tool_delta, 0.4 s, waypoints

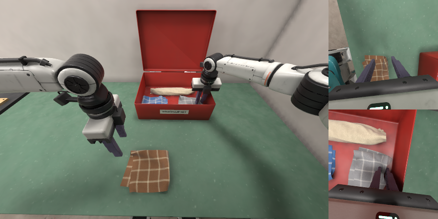R 203 453 499, 2 98 17, 100 -2 -3, 17. L -152 368 194, 0 100 -1, -4 1 100, 61. Base. Head 0 46. Camera 1279, 0 72 70, 100 0 0

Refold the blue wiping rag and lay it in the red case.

R501498464501499499500 L500500500 B500500500 E500501
